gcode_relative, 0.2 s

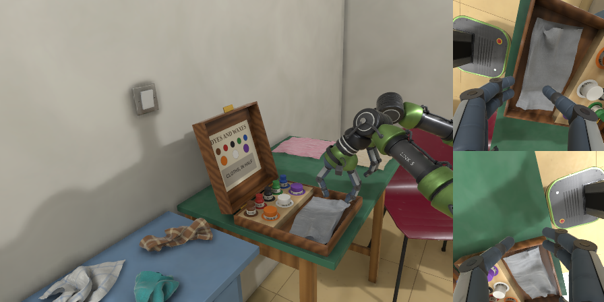R 391 -106 888, 5 0 -100, -98 21 -5, 45, tips 0 -32 146, 12 30 147, -12 30 147. L 392 99 887, 5 0 -100, 98 20 5, 45, tips 0 32 146, 12 -30 147, -12 -30 147. Base. Camera 99 920 1357, 61 -71 -34, -78 -62 -10

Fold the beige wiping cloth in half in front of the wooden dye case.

T1 G91 G1 X0.1 Y0.5 Z0.0 A0.0 B0.0 C0.0 S45.0
T2 G91 G1 X0.1 Y0.5 Z-0.1 A0.0 B0.0 C0.0 S45.1
M100 (base) -18.8 -54.2 0.0
